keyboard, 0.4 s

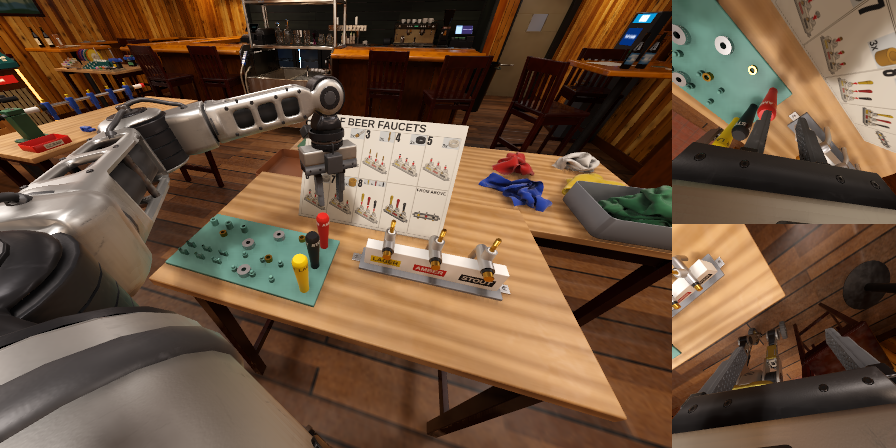R 423 145 35, 0 100 0, 82 0 -57, 110. L -13 306 430, 4 99 -10, 94 0 35, 35. Base. Head 34 42. Camera 456, 0 67 74, 100 0 0

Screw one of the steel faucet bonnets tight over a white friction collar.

L> a50 f20 w13 i2 e16
